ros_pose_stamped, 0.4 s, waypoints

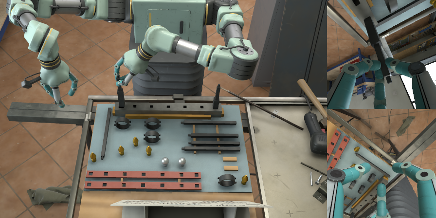R 484 -339 276, 0 0 -100, -99 -17 0, 46, tips 0 -31 147, 27 16 147, -26 15 147. L 337 -174 211, 4 -60 -80, 100 8 -1, 5, tips 0 16 146, 7 -6 144, -2 -6 145. Base. Camera 1276 20 1186, -64 -2 -77, -4 100 0
right_pose: {position: {x: 0.4840, y: -0.3394, z: 0.2762}, orientation: {x: -0.763, y: 0.646, z: 0.002, w: 0.001}}
right_gripper: {position: 0.0459}
right_thumb: {thumb_x: 0.0000, thumb_y: -0.0313, thumb_z: 0.1467}
right_index: {index_x: 0.0268, index_y: 0.0156, index_z: 0.1468}
right_middle: {middle_x: -0.0265, middle_y: 0.0153, middle_z: 0.1466}
left_pose: {position: {x: 0.3370, y: -0.1738, z: 0.2114}, orientation: {x: 0.641, y: 0.698, z: -0.219, w: 0.231}}
left_gripper: {position: 0.0049}
left_thumb: {thumb_x: 0.0000, thumb_y: 0.0159, thumb_z: 0.1464}
left_index: {index_x: 0.0072, index_y: -0.0056, index_z: 0.1436}
left_middle: {middle_x: -0.0023, middle_y: -0.0058, middle_z: 0.1449}
base: {forward: 0.0000, left: 0.0000, turn_left: 0.000}

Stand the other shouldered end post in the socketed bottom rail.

right_pose: {position: {x: 0.4840, y: -0.3386, z: 0.2764}, orientation: {x: -0.763, y: 0.646, z: 0.002, w: 0.001}}
right_gripper: {position: 0.0467}
right_thumb: {thumb_x: 0.0000, thumb_y: -0.0321, thumb_z: 0.1468}
right_index: {index_x: 0.0265, index_y: 0.0156, index_z: 0.1469}
right_middle: {middle_x: -0.0265, middle_y: 0.0156, middle_z: 0.1469}
left_pose: {position: {x: 0.3374, y: -0.1691, z: 0.2029}, orientation: {x: 0.639, y: 0.700, z: -0.218, w: 0.233}}
left_gripper: {position: 0.0236}
left_thumb: {thumb_x: 0.0000, thumb_y: -0.0119, thumb_z: 0.1293}
left_index: {index_x: -0.0184, index_y: 0.0102, index_z: 0.1217}
left_middle: {middle_x: 0.0242, middle_y: 0.0143, middle_z: 0.1180}
base: {forward: 0.0003, left: 0.0000, turn_left: 0.000}
